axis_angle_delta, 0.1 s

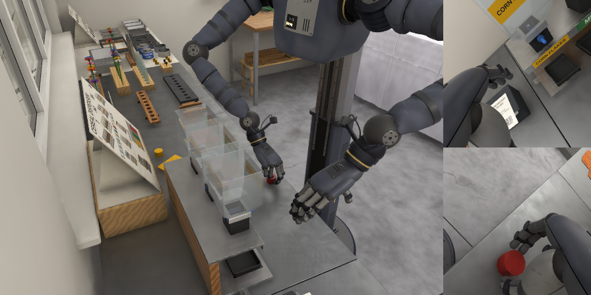R 253 45 23, 0 0 -100, -4 100 0, 40, tips 15 18 124, 23 74 125, 6 73 125, -10 40 66, -22 39 60. L 429 399 243, 0 0 -100, -94 34 0, 96, tips 15 23 117, 22 -117 118, 4 -118 118, -12 -118 115, -28 -115 95. Base. Camera 938 757 819, -46 -69 -56, -81 58 -5

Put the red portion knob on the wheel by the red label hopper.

right position: 0.0 0.0 0.0; gripper: 3.2; thumb: 0.0 0.4 0.0; index: 0.0 -0.5 0.0; middle: 0.0 -0.5 0.0; ring: 0.0 0.0 0.0; little: 0.0 -0.1 0.1
left position: 0.0 0.0 0.0; thumb: 0.0 0.0 0.0; ring: 0.0 0.0 0.0; little: 0.0 0.0 0.0
